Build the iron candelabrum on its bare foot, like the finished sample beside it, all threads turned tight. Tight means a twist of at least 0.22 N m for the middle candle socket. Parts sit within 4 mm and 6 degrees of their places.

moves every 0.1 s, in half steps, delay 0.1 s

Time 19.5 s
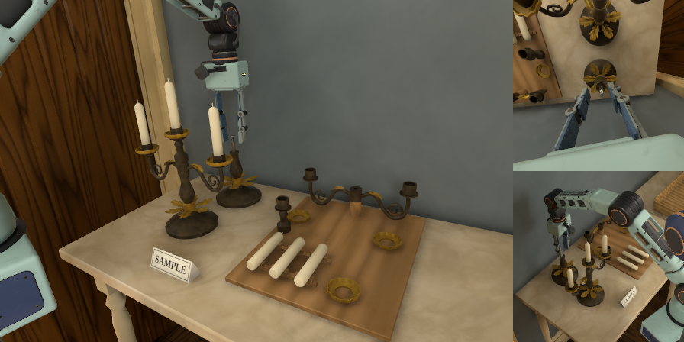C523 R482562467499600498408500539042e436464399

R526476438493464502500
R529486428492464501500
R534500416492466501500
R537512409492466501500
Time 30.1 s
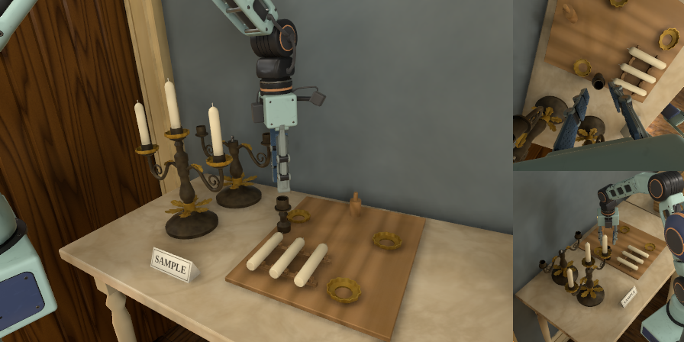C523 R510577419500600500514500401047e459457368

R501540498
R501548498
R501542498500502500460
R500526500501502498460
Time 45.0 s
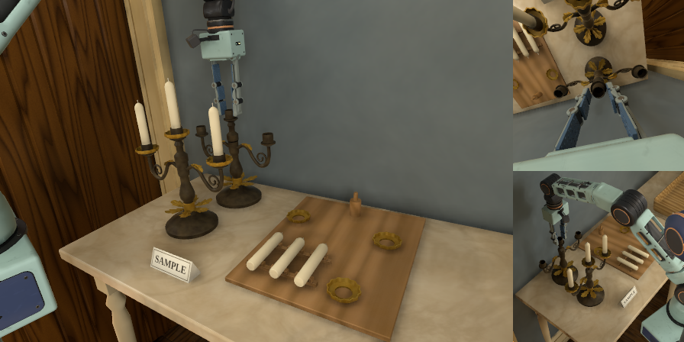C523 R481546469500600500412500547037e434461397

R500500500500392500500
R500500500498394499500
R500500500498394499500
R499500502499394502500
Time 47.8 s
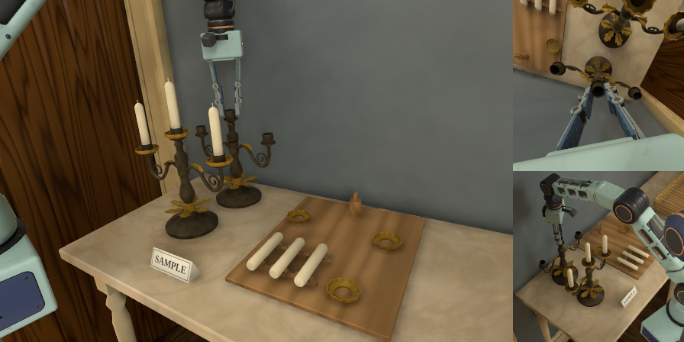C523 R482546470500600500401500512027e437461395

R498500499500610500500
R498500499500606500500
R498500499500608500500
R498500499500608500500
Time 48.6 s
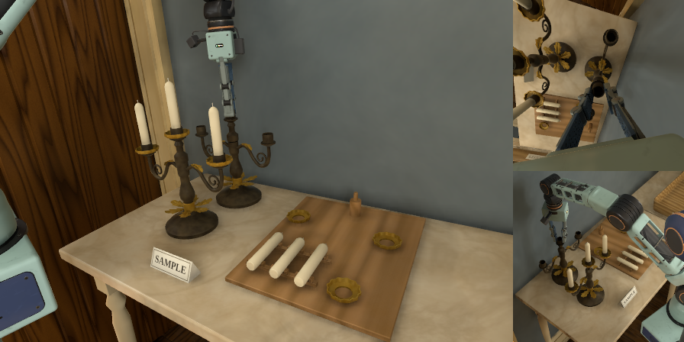C523 R482547469500600500517500599027e429463400

R497498500502608501500
R499498502501606498500
R499498502501600498510
R499498502501562498500
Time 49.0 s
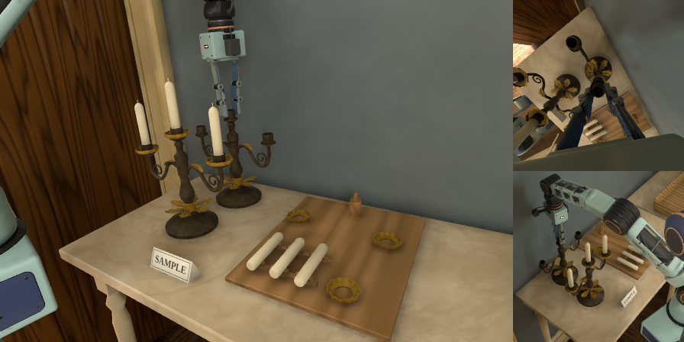C523 R481547469500600499583500555027e426464402

R500498503500524500500
hold
hold
hold
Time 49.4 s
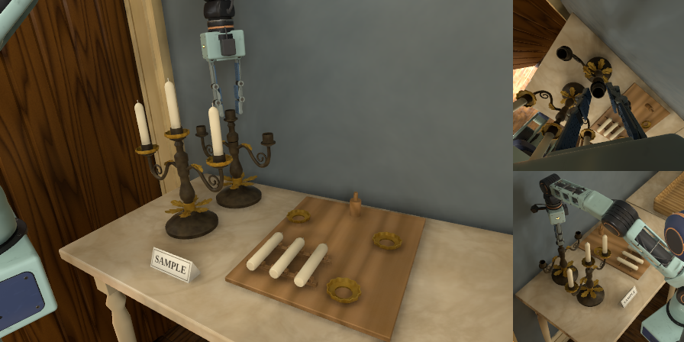C523 R481547470500600499592500538037e425465404

hold
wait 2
R498500499500454500500
R498500499500410500500
R500500500500394500500
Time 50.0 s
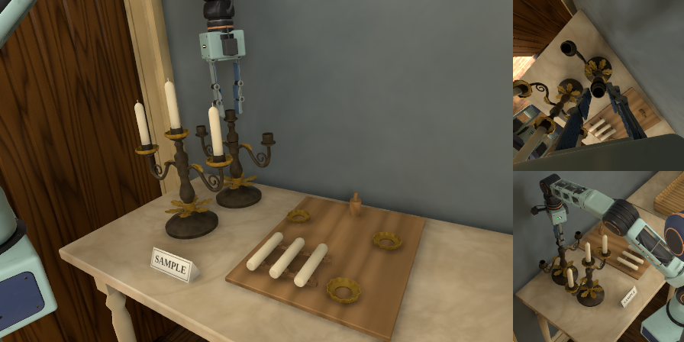C523 R481547469500600499581500559037e425464403

R500502500500394500500
R500500500500392500500e512494492
R500500500500392500500
R500500500500392500500
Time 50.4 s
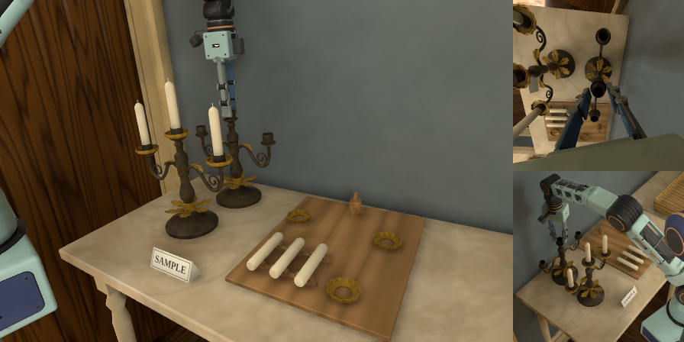C523 R481546469500600500514500599037e428463400

R500500500500392500500
R500500500498394499500
R500502500498392499500
R500500500499394502500
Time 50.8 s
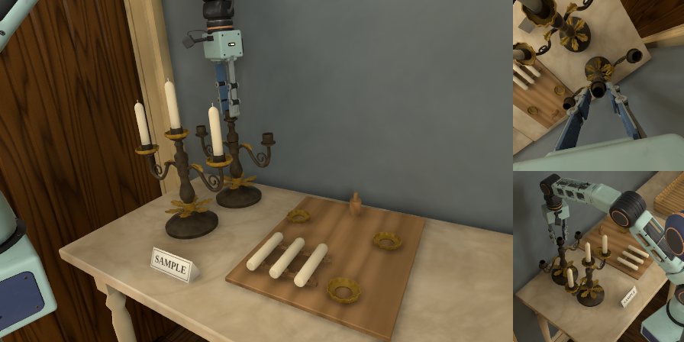C523 R481547470501600500438501578037e432462398

R500500500499392502500
R500500500500390500500
R499500502500390500500
R498500499500392500500
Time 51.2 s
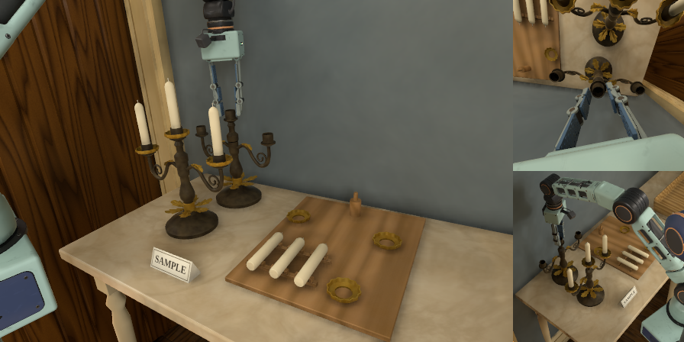C523 R481547470500600500400500508037e436461396

R500500500500394500500
R500500500500394500500
R500500500500390500500
R500500500500392500500
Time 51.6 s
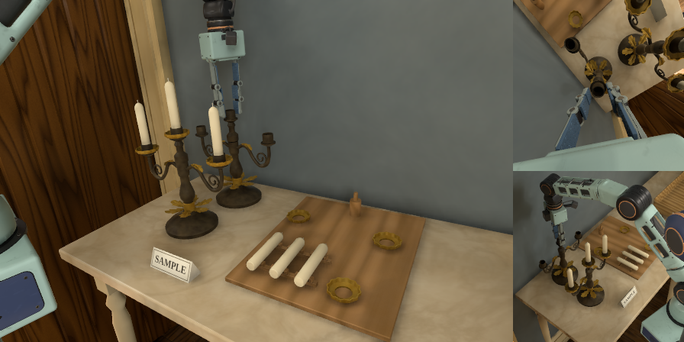C523 R481547470500600500425500434037e441461393

R500500500500392500500
R500502500500392500500
R499502502500390500463e512502495
R497500500500392500500
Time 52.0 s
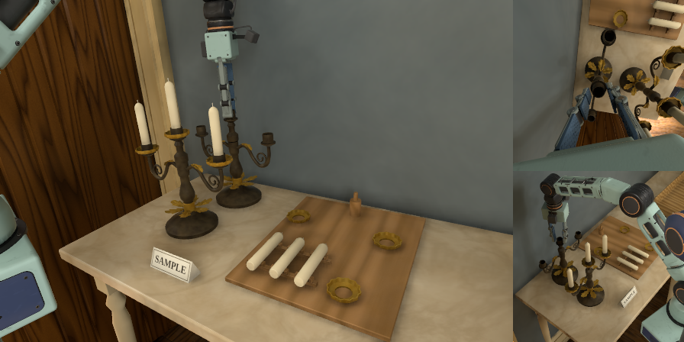C523 R481547469500600500496500400037e445462391

R498500499500398500500
R500500503500436500500
R500500503500478500500
hold
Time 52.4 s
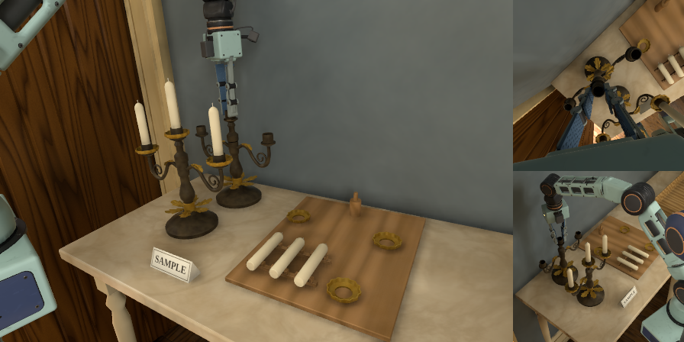C523 R481547469500600499552499415026e447463390

hold
R500500503501546498500
R500500503501590498500
R500500503500608500500
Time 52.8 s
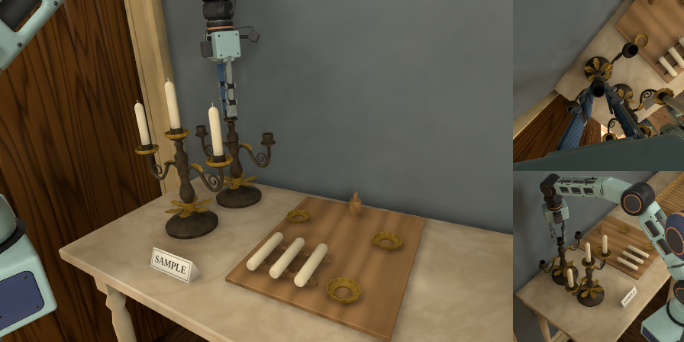C523 R481547469500600499532499405026e447462390

R502500501500608500500
R502500501501608498500
R502500501501608498500
R501500498500606500500
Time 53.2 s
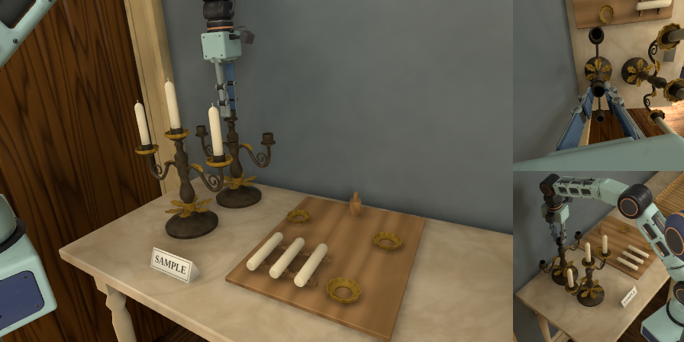C523 R481547470500600500453500412026e443462392

R501500498500606500500
R501500498500610500500
R500500497500608500500
R500500497500608500500
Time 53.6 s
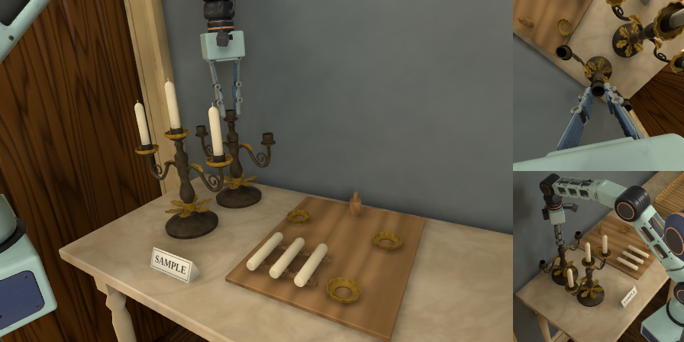C523 R481547470500600500404500473026e439461394

R500500497500608500500
R498500496498608499500
R498500496500608500500
R498500496499606502500
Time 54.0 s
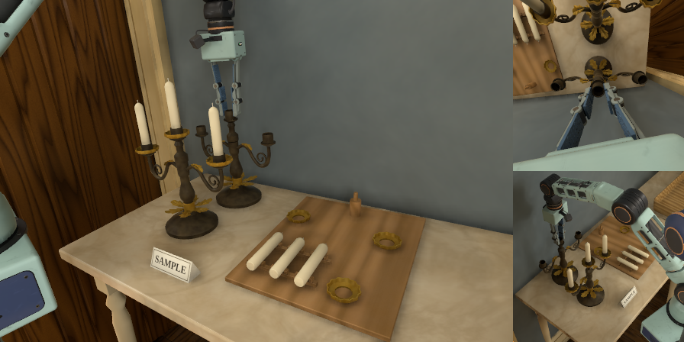C523 R482547470501600500414500551026e435461396

R497500497499608502500
R497500497499610502500
R497500497500606500500
R496500499500606500500e476506514
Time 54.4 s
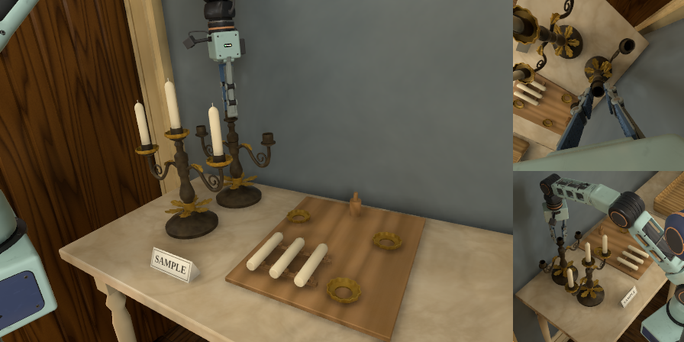C523 R482547470500600500477500597026e432462399

R496500499500608500500
R497498500500608500500
R497498500502606501500
R497498500502610501500
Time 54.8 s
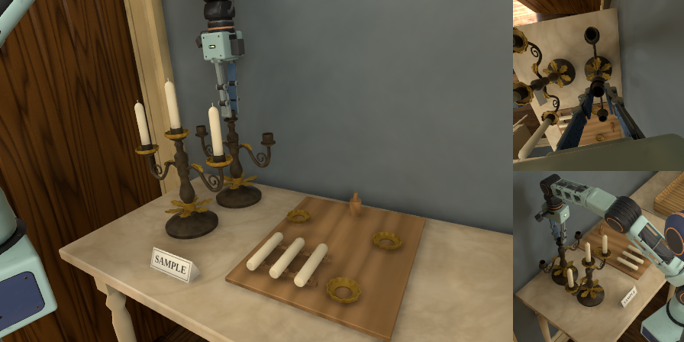C523 R482547469500600499554500584026e427463401

R497498503500602500511
R497498503500564500500
R500500500500522500500
hold
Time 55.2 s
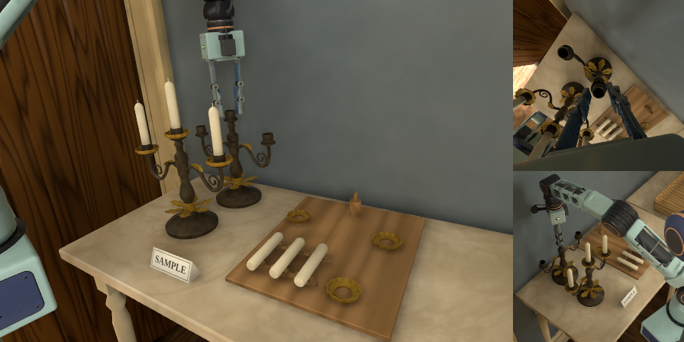C523 R481547470500600500592500540037e424465404

hold
hold
R500500500500456500500
R500500500500410500500
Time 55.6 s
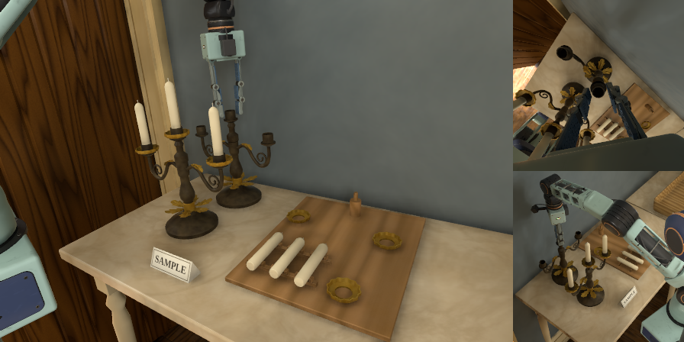C523 R481547469500600500590500543037e424465404

R500500500500394500500
R500502500500390500500
R500502500500394500500
R500500500498392499500
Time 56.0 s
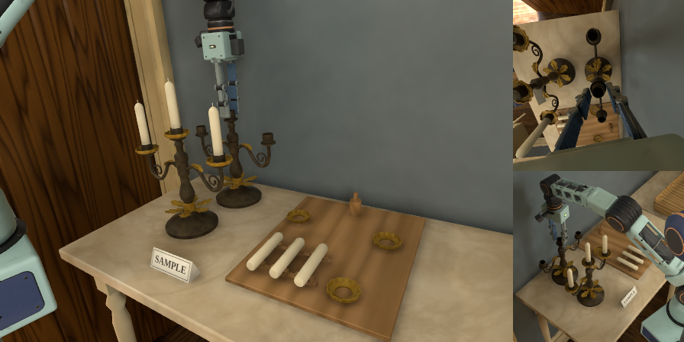C523 R481547470500600500533500594037e428463401

R500500500498394499500
R500500500500392500500e512496492
R500500500500390500500
R498500499500394500500
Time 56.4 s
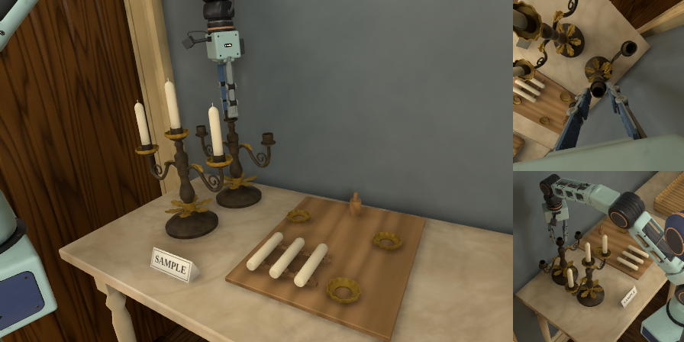C523 R482547469501600500455500589037e431462399

R498500499499390502500
R500500500499392502500
R500500500500394500500
R500500500500390500500
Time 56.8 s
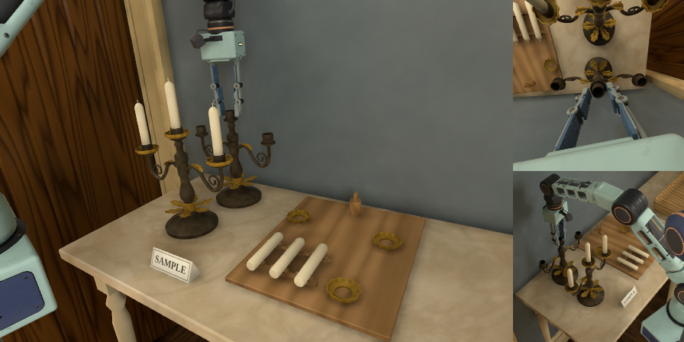C523 R481547469500600500404500529037e435462396

R500500500500392500500
R500502500500392500500
R499500502500392500500
R499498502500390500500
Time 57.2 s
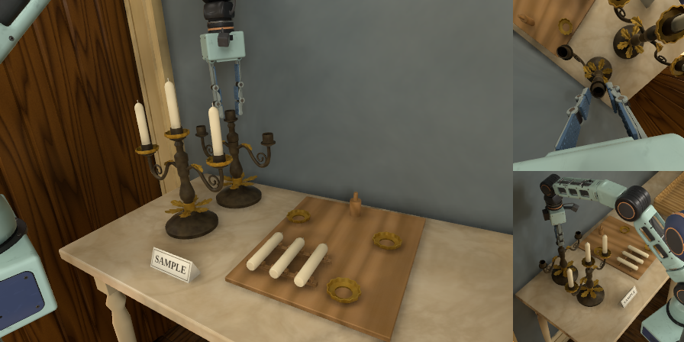C523 R481547469500600500413500450037e439461394

R500500500500392500500
R500502500500392500500
R498502499500394500500
R500500500500392500463
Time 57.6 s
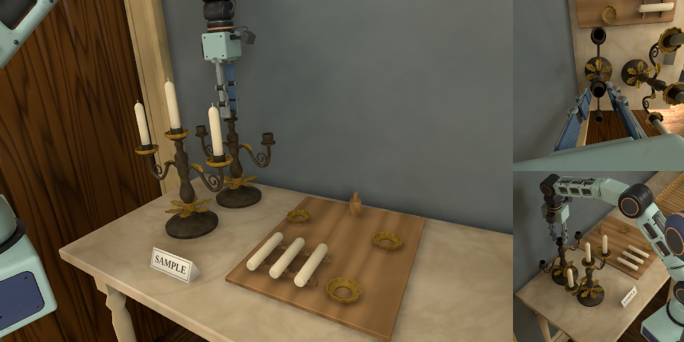C523 R481547470500600500476500403037e444462392

R500500500500392500500
R500500500500400500500
R500500500500436500500
R499500502500478500500e496498502
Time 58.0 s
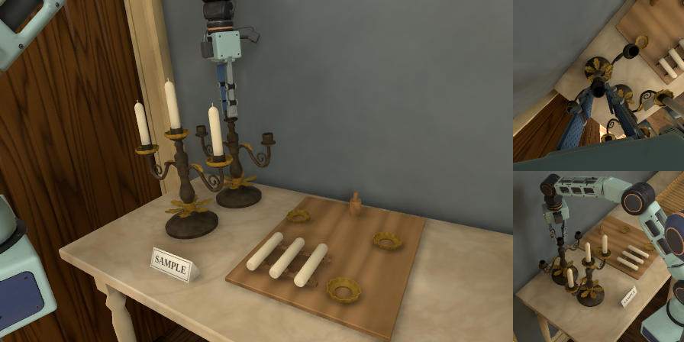C523 R481547469500600500549499413027e448463390

hold
R499500502500500500500
hold
hold
R499500502500544500500
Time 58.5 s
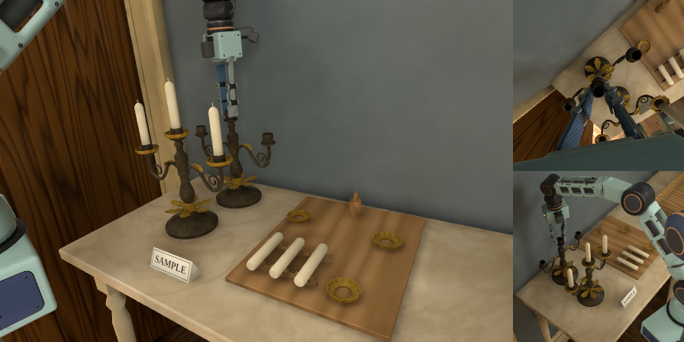C523 R481547469500600500552499415027e447463390

R499500502500590500500
R499500502500608500500
R499500502500608500500
R500500500500608500500
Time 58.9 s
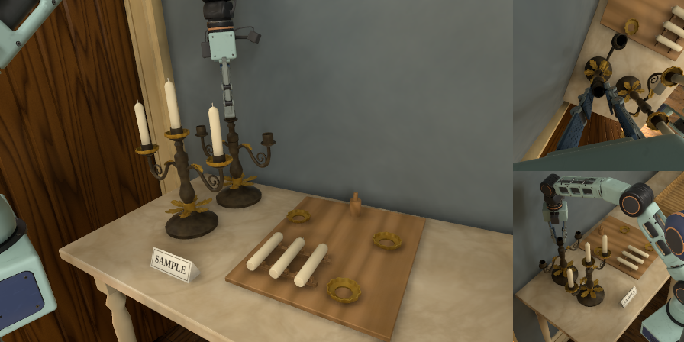C523 R481547469500600499502499400027e445462391

R500500500501608498500
R500500500501606498500
R500500500500608500500
R501500498500610500500
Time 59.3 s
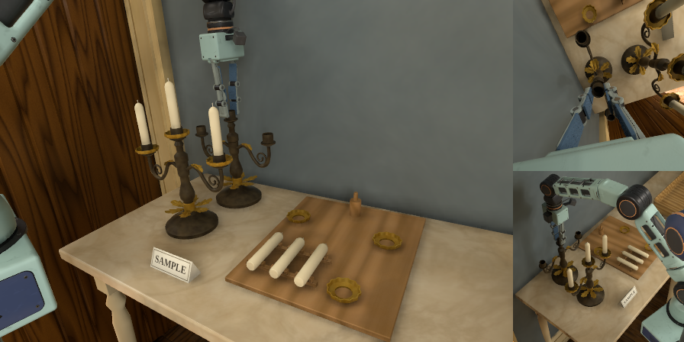C523 R481547470500600500430500429027e441461393

R500500497500606500500
R500500497500606500500
R500500497500608500500
R498500499500608500500
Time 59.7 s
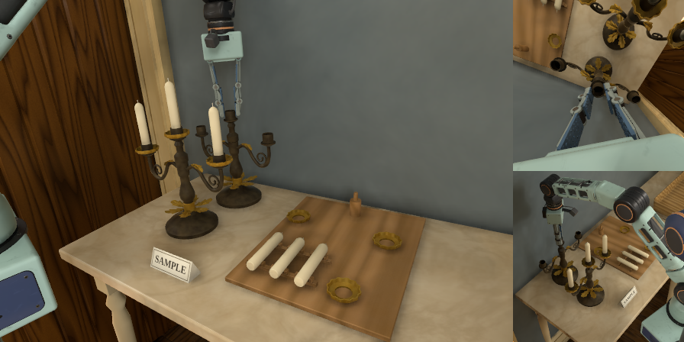C523 R481547470500600500400500503027e437461395

R498500499500608500500
R498500499500610500500
R498500499500610500500
R498500499500608500500
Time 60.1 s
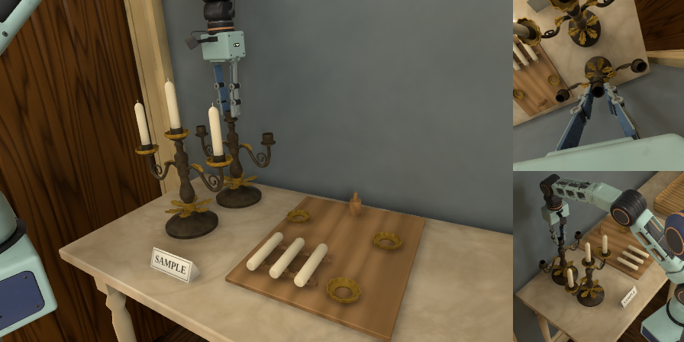C523 R482547470500600500433500574027e433462398

R498500499500606500500
R498500499500606500500
R497500500502608501500
R497500500503608500500e476504514
